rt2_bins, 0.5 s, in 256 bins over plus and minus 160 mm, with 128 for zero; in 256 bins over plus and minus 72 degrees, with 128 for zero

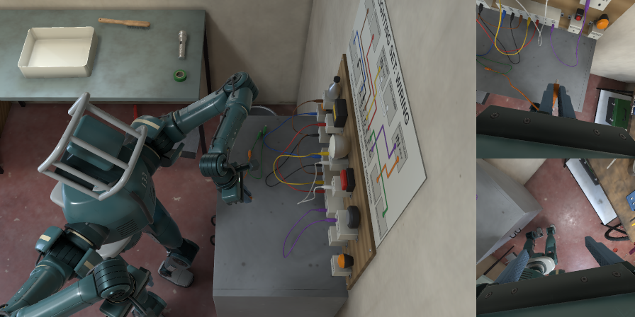R 323 -252 1339, 0 0 -100, 0 -100 0, 110. L 396 180 1213, 37 21 -91, 48 -88 -1, 10. Base. Camera 671 -365 2421, -26 46 -85, 88 47 -1

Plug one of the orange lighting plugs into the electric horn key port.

0 128 128 128 128 128 128 0 137 103 139 129 127 125 254 128 128 128
